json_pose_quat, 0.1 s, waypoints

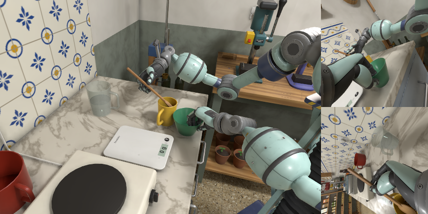R 443 -534 179, 46 89 5, 70 -32 -64, 3, tips 16 38 124, 21 56 125, 4 56 125, -12 54 122. L 315 -354 58, 3 -42 -91, -8 91 -42, 0, tips 15 -37 124, 21 -51 126, 4 -51 126, -12 -59 121. Camera 768 108 567, -43 -70 -56, -87 49 5
{"right": {"position": [0.443, -0.534, 0.179], "rotation": [0.566, -0.675, -0.137, -0.453], "gripper": 0.003, "thumb": [0.016, 0.038, 0.124], "index": [0.021, 0.056, 0.125], "middle": [0.004, 0.056, 0.125], "ring": [-0.012, 0.054, 0.122]}, "left": {"position": [0.315, -0.354, 0.058], "rotation": [0.006, -0.040, 0.976, -0.214], "gripper": 0.000, "thumb": [0.015, -0.037, 0.124], "index": [0.021, -0.051, 0.126], "middle": [0.004, -0.051, 0.126], "ring": [-0.012, -0.059, 0.121]}}

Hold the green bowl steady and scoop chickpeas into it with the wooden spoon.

{"right": {"position": [0.436, -0.542, 0.194], "rotation": [0.528, -0.679, -0.104, -0.500], "gripper": 0.000, "thumb": [0.016, 0.053, 0.119], "index": [0.020, 0.049, 0.123], "middle": [0.004, 0.053, 0.124], "ring": [-0.012, 0.052, 0.122]}, "left": {"rotation": [0.005, -0.043, 0.976, -0.214], "thumb": [0.016, -0.045, 0.122], "index": [0.020, -0.045, 0.124], "middle": [0.004, -0.048, 0.123], "ring": [-0.012, -0.058, 0.121]}}
